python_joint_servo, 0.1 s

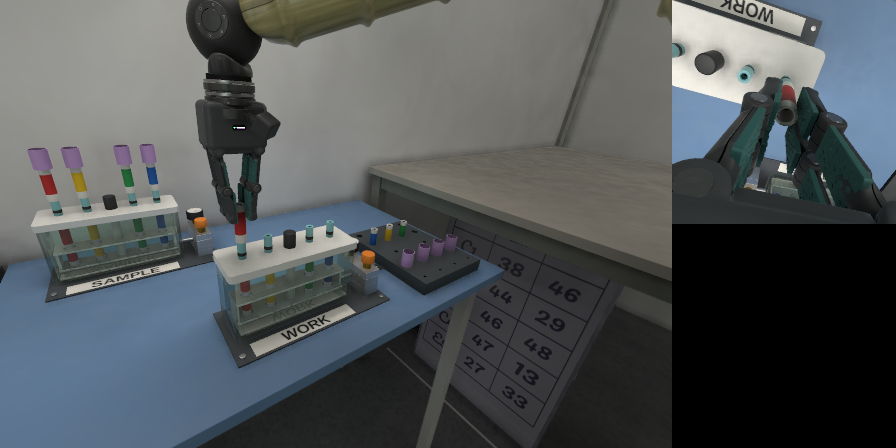R joints 142 8 50 90 -35 -72 52, 707 91 1075, 0 1 -100, -2 100 1, 16. Torso joints 484. Camera 272 218 1244, 74 -53 -40, -56 -83 6
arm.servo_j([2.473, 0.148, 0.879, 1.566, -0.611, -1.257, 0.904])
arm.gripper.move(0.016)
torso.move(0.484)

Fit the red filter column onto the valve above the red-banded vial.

arm.gripper.move(0.028)
